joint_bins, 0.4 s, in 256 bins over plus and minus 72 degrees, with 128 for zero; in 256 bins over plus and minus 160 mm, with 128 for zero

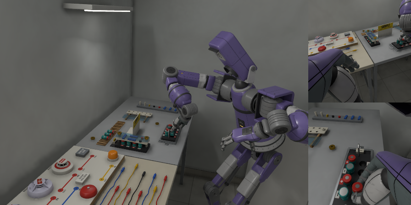R joints 130 38 -124 133 86 -101 -114, 356 -235 888, 45 -26 -85, -74 -64 -20, 8, tips 16 31 124, 16 64 125, 7 45 63, -10 43 56. L joints 113 96 -71 115 130 -73 -14, 361 297 1062, -27 -32 -91, -76 64 0, 96, tips 15 12 123, 21 -106 124, 4 -106 125, -13 -107 122. Torso joints 399. Base. Camera 1104 975 1582, -42 -84 -35, -90 43 5

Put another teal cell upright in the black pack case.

127 129 127 127 127 129 124 0 128 128 128 128 128 128 128 128 128 128 128 128 128 128 128 128 128 128 128 255 128 128 128 128 128 128 128 128 128 128 128 128 128 128 128 128
